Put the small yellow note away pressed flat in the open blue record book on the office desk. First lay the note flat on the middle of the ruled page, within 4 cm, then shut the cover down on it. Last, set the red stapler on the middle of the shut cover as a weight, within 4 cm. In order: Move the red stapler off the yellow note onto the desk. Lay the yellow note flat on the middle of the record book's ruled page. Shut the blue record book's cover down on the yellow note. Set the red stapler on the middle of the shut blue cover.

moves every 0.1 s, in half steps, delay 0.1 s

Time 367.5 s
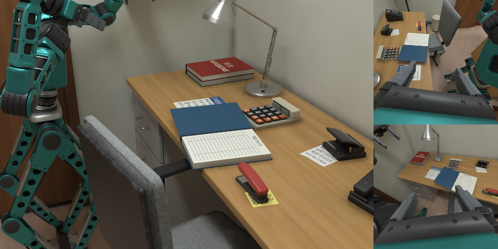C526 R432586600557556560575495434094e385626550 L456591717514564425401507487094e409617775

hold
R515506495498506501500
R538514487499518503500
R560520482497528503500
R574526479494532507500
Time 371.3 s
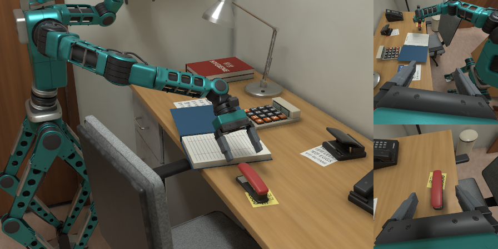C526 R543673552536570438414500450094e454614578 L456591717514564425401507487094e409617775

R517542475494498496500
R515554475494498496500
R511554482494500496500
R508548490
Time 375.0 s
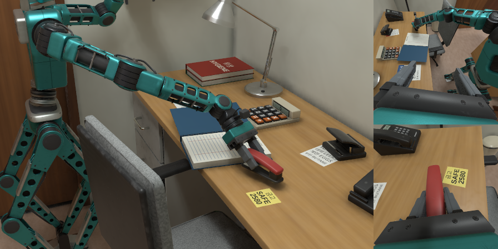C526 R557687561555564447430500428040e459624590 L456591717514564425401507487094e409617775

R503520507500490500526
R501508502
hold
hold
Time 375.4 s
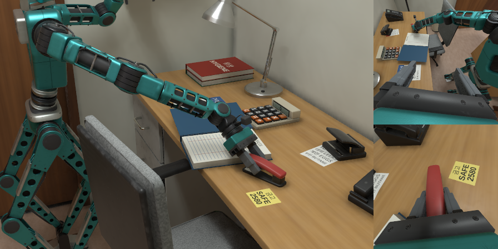C526 R558691563558564450435500424045e459625591 L456591717514564425401507487094e409617775

hold
hold
hold
hold
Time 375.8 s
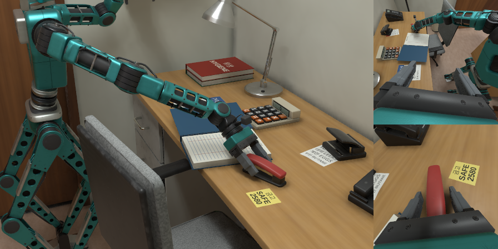C526 R558691563558564450435500424066e459625591 L456591717514564425401507487094e409617775

R498472501
R495444504500498500500
R495430502498496501500
R495434502495494504500
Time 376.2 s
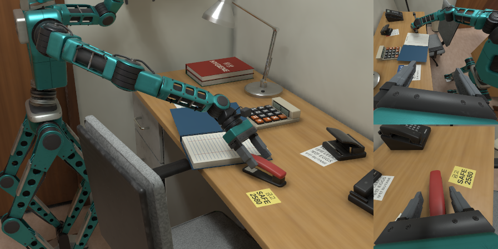C526 R557681563559564451436499423066e456619584 L455591717514564425401507487094e409617775

R498452501488488508500
R500474496482480513503
R499484489477476517500
R499484487477476517500
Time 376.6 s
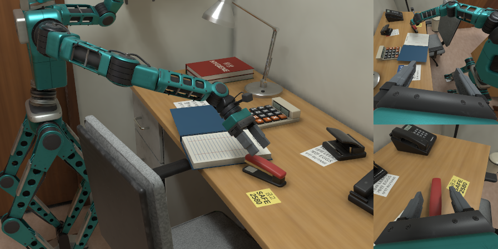C526 R557673562560563451448483416068e455615580 L456591717514564425401507487094e409617775

R498484486479478516500
R496484482479478516500
R497486479479476516500
R496488477479476516500e495484489
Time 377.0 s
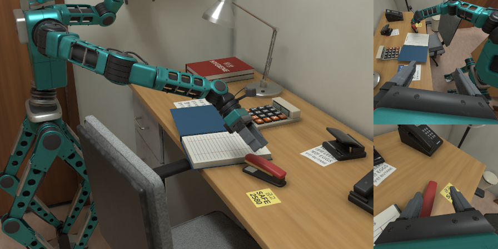C526 R556670559560563451468463413069e453612577 L456591717514564425401507487094e409617775

R496488477476478515500
R496488477476478515500
R496492476476476515500
R497494475477476513500
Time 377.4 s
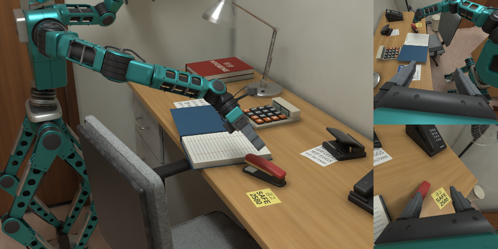C526 R555667553562561450489445418069e451610575 L456591717514564425401507487094e409617775

R498494477476478511500
R497496475475478512500
R498498477475478512500
R498502477474478510500
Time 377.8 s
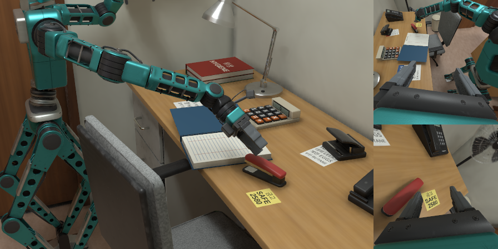C526 R554666548565557450508430429069e450610572 L456591717514564425401507487094e409617775

R496504477472478511500
R497506479472478511500
R498508481474478510500
R499510483474480510500
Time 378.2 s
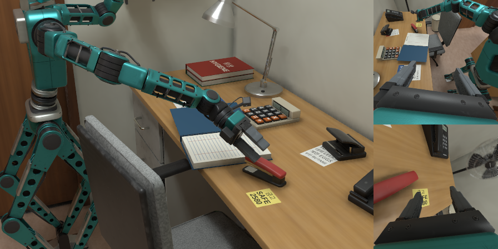C526 R554668543569552450525418449069e448610571 L456591717514564425401507487094e409617775

R499514483472480511500
R499514487474482510500
R499512492479486507500
R500508496485490507500
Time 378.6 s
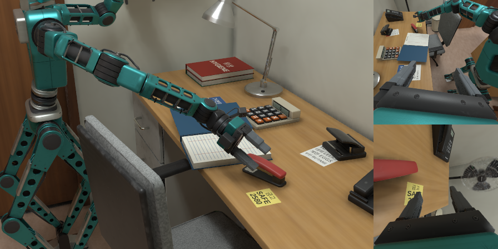C526 R554670540572547450537412470069e448611571 L456591717514564425401507487094e409617775

R501504497
hold
hold
R506520495
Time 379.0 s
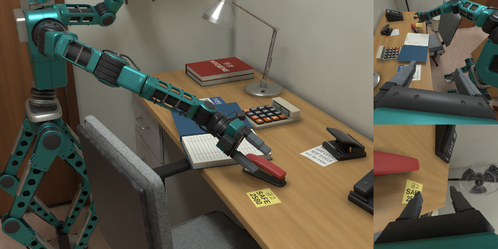C526 R554671540573547450539412473069e448612571 L456591717514564425401507487094e409617775

R516540486499498498500
R518554485
R515556489
R510544493
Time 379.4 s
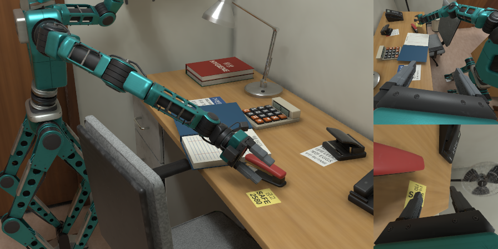C526 R557682537573547451539412474069e454622581 L456591717514564425401507487094e409616775

R505530496
R501520497
R500514500
R501508502
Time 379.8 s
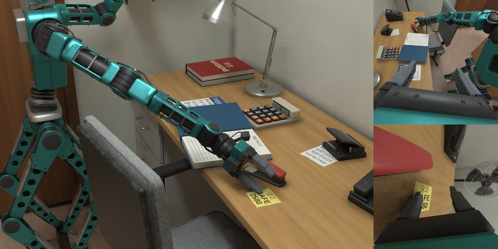C526 R558687537573547451538411474068e456629588 L456591717514564425401507487094e409616775

hold
R501504502500498500500
hold
hold
